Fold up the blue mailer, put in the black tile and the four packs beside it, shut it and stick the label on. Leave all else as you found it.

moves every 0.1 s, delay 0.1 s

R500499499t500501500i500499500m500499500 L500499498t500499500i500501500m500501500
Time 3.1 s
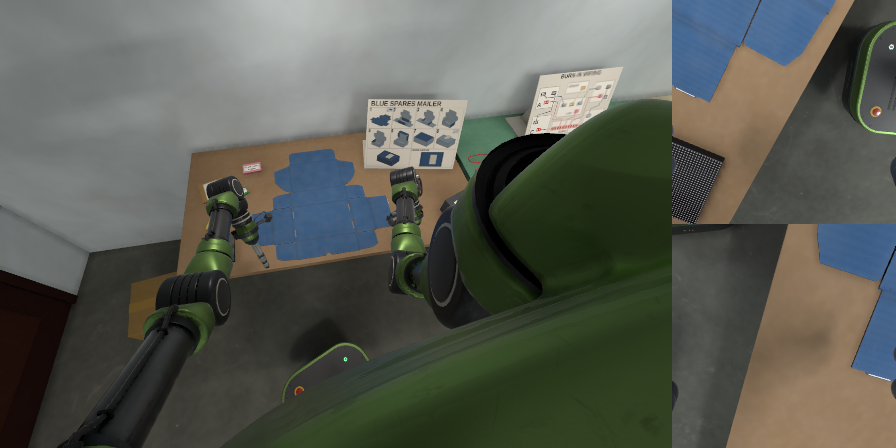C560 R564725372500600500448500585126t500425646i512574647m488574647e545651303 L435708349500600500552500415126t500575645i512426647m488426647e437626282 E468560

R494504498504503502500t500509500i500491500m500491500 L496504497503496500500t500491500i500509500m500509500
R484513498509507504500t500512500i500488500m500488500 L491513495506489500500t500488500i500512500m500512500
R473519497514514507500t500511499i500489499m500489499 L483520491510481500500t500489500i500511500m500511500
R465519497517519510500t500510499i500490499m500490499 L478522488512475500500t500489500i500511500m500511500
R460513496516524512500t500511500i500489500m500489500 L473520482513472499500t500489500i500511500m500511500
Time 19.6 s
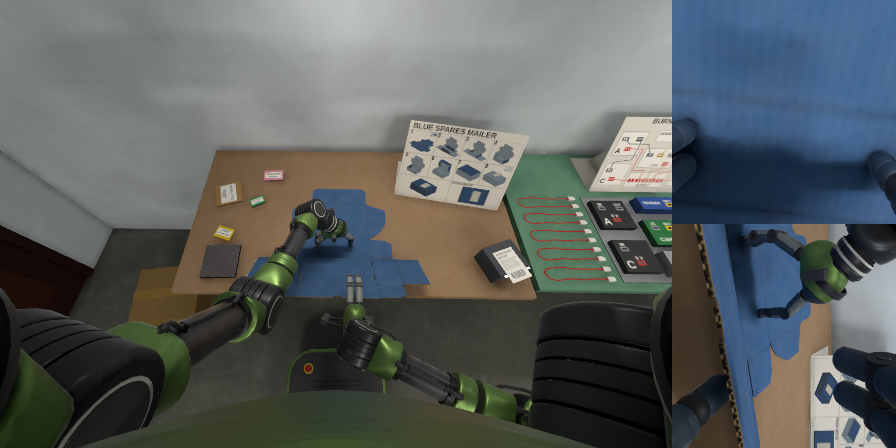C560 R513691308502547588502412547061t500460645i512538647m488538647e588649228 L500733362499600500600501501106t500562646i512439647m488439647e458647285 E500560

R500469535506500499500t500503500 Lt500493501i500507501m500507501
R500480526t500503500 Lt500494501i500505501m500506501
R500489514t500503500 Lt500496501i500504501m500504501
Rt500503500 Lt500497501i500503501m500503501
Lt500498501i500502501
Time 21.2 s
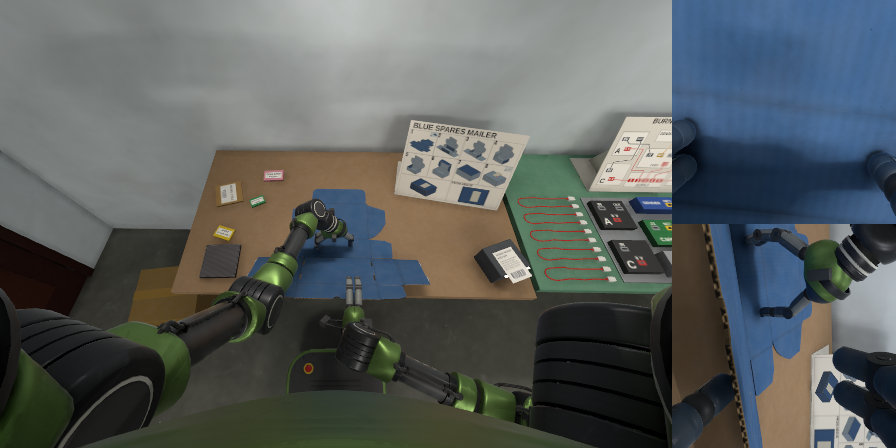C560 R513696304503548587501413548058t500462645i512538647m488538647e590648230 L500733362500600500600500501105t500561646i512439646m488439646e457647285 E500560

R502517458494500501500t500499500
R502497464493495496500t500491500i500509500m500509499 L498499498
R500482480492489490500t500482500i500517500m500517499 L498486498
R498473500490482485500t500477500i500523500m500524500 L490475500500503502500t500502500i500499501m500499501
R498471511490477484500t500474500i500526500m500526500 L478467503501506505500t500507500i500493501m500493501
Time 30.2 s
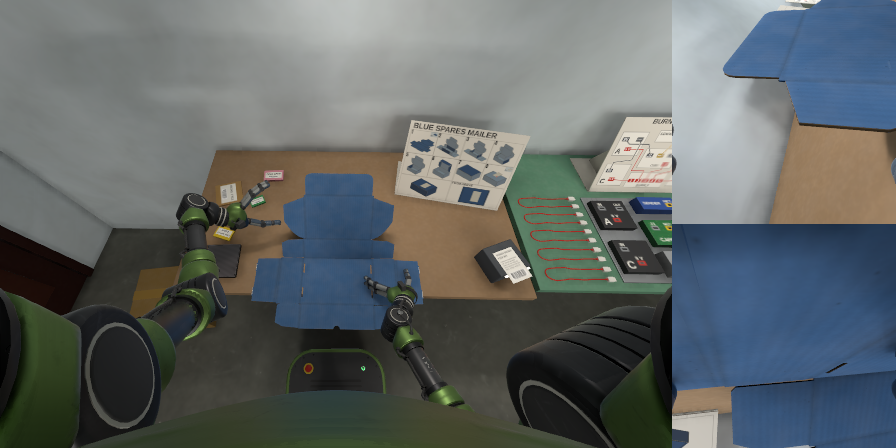C560 R546733329477562575403494475126t500424645i512575647m488574647e567651215 L447692379589508545514589456126t500576645i512426647m488426647e428645286 E500560

Ri500491503
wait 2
Ri500490503
Rt500509503 L501500500
Rt500509502 L502500500
Ri500490503
hold
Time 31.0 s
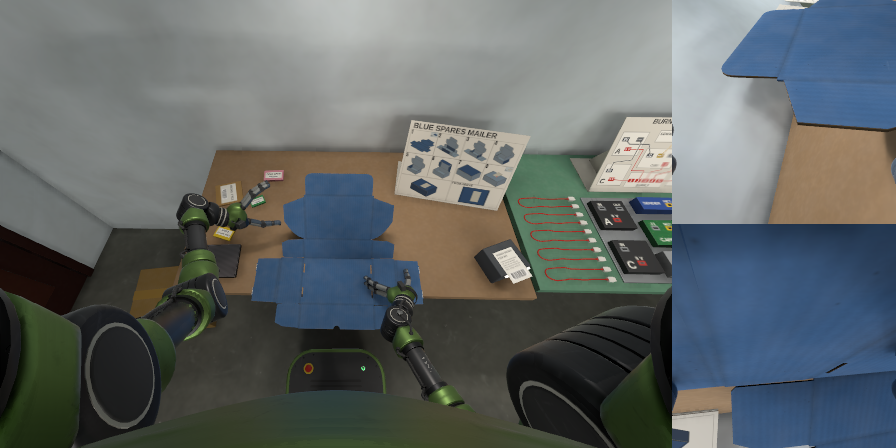C560 R546733329477562575403494475126t500425645i512575646m488574647e567651215 L447692379589508545514589456126t500576645i512426647m488426647e428645286 E500560

hold
R500505497 L501501499500498500500t500499500i500501500m500501500
R500495494 L502508493497492501500t500490500i500509500m500509500
R498484490499501502500t500510502i500490502m500496500 L504517487493484501500t500487500i500512500m500512500
R489477487501504510500t500512500i500488500m500488500 L507520480488478501500t500488500i500511500m500511500
R479476485504507519500t500508498i500492498m500488500 L509518476484475500500t500488500i500511500m500510500
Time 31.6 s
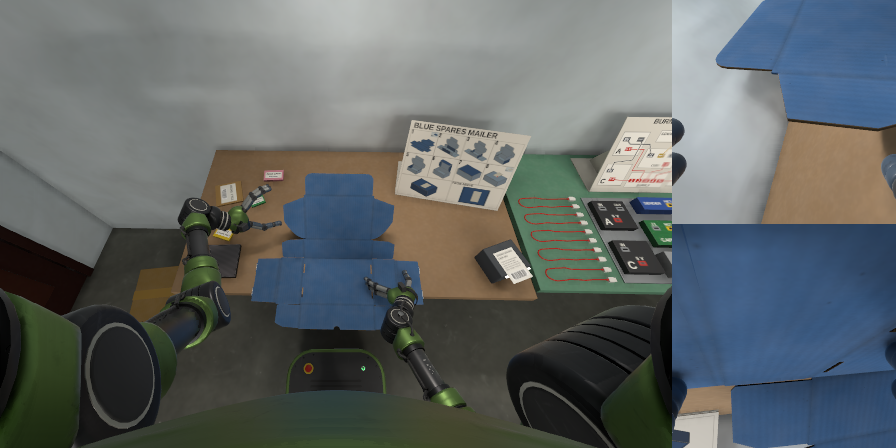C560 R546732327477563574403494476121t500432647i512567648m488573647e568650212 L448695377585511552517587454115t500567646i512435647m488435647e431648279 E500560

R472482484505511526500t500508498i500493498m500489499 L511510474480475498500t500488500i500511500m500511500
R470487484505513529500t500509499i500491499m500489500 L511504474478477497500t500490500i500511500m500511500
R470489484503514530500t500511500i500489500m500488500 L512498476476479496500i500504500m500503500
R471490482502514530500t500512500i500488500m500488500 L513496477474481496500i500501500m500501500
R474491479500515529500t500512500i500488500m500488500 L515494477472483497500t500495500i500503500m500503500
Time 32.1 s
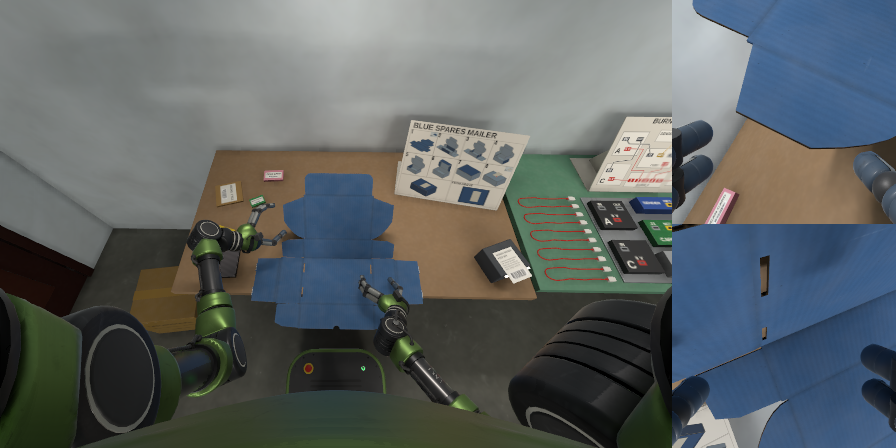C560 R534723322470548583409460490089t500447645i512552647m488553647e579647213 L451699367562530573538570440085t500551646i512449647m488449647e440655258 E500560

R477493476499516528500t500510500i500489500m500488500 L515494477471484498500t500487500i500510500m500510500
R480494474497517528500t500509500m500493500 L515495477471485499500t500498500i500501500m500501500
R482495472496517528500t500502500i500498500m500498500 L515497476471485500500t500505500m500499500
R485497469494518527500t500506500i500496500m500496500 L516499476471484502500
R486498466492519525500t500499500i500499500m500498500 L516501476472483504500t500504500
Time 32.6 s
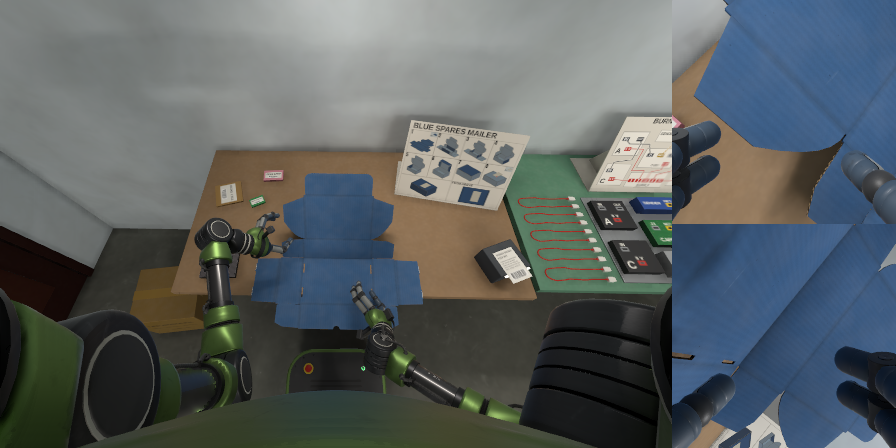C560 R524720311474536589435425511061t500461646i512539647m488540647e591646222 L457698357544560567556539427076t500546646i512453647m488452647e444656249 E500560

R487499462490521524500t500499500 L517503477473482505500
R488499458489521523500t500498500 L519506477475480506500
R489499453488522521500 L522510477477478506500
R491499449486522519500 L525514477480476506500
R492502446485522516500 L529519477483473504500
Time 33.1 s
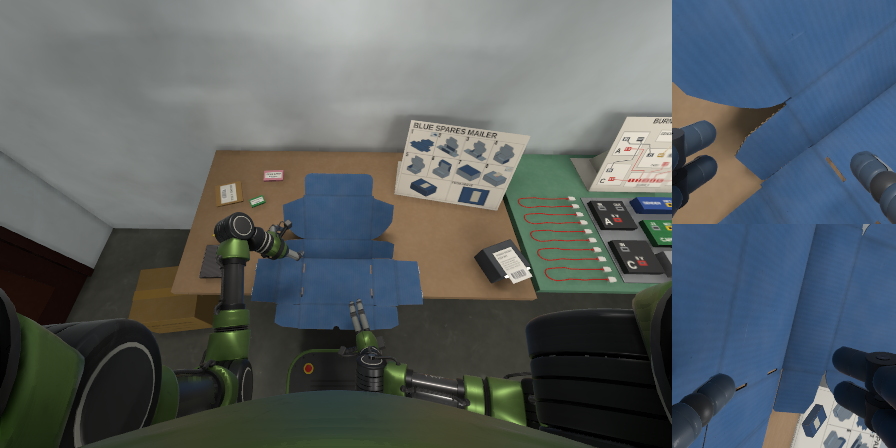C560 R519719294489541590474411538059t500461646i512537647m488538647e598646238 L465701346521586546575517436081t500550646i512451647m488451647e445656246 E500560

R493507450486520513500 L532524478486471502500
R495523468490514508500 L536530477491470500500
R497537490 L537535477495469498500
R500538510 L535540479499470496500
R501528522 L531544483502473494500
